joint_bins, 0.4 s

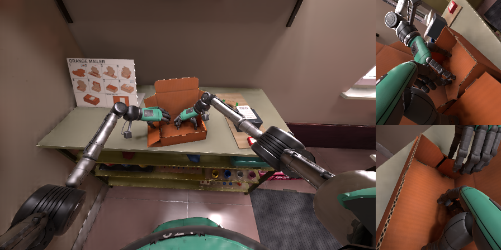R joints 56 15 -48 49 78 -67 -65, 580 -64 16, 1 0 -100, 19 98 1, 88, tips 15 -4 124, 21 96 126, 3 102 124, -12 96 122, -27 96 107. L joints 36 17 -23 74 72 -67 -85, 577 68 69, 37 -24 -90, 0 97 -26, 61, tips 23 -1 125, 21 -77 126, 4 -77 126, -12 -77 122, -27 -79 109. Torso joints 313. Base. Head -7 44. Camera 103 -9 549, 68 -9 -73, -12 -99 1

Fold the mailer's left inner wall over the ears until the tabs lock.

128 128 128 128 128 128 128 195 128 128 128 128 128 128 128 128 128 128 128 128 128 128 128 128 132 106 147 77 138 165 120 126 123 128 128 133 128 128 133 128 128 133 128 128 132 128 128 128 128 128 128 128
